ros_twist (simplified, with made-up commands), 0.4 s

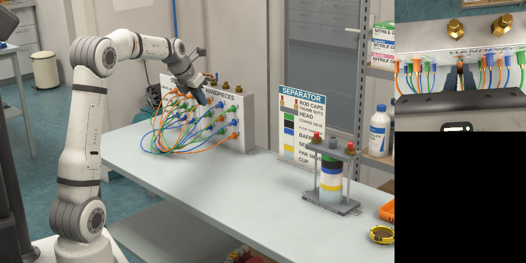R 584 319 159, 48 12 -87, 25 -97 0, 11. Base. Camera -160 -1192 722, 40 84 -37, 89 -45 -6

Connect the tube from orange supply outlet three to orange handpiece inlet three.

twist: {linear: {x: 0.054, y: 0.012, z: -0.002}, angular: {x: 0.02, y: -0.06, z: 0.00}}
gripper: {position: 0.000}
cmd_vel: {linear: {x: 0.000, y: 0.000}, angular: {z: 0.000}}
